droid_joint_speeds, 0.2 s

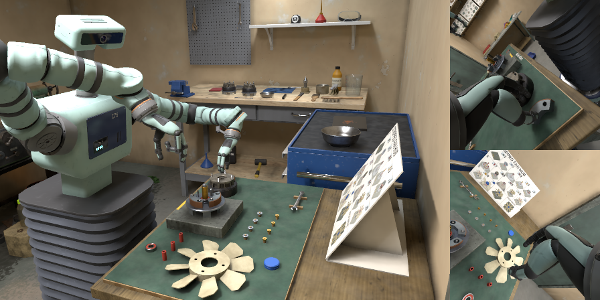R joints 147 75 -120 132 -114 69 -115, 428 -166 275, 0 0 -100, 100 0 0, 31, tips 12 9 104, 13 69 105, 5 37 62. L joints 19 70 -12 113 132 -94 -32, 376 295 61, -1 0 -100, 0 100 0, 30, tips 13 -18 104, 20 -61 105, 5 -60 105. Torso joints 246. Base. Camera 885 -912 583, -37 87 -32, 93 37 -4

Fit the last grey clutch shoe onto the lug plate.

[0.00, 0.00, 0.00, 0.00, 0.00, 0.00, 0.00, 0.62, 0.000, 0.000, 0.000, 0.000, 0.000, 0.000, 0.000, 0.000, 0.000, -0.05, -0.12, -0.05, -0.06, -0.15, 0.03, -0.10, 0.63, 0.000, 0.000, 0.000, 0.000, 0.000, 0.000, 0.000, 0.000, 0.000, 0.000, 0.000, 0.000, 0.00]
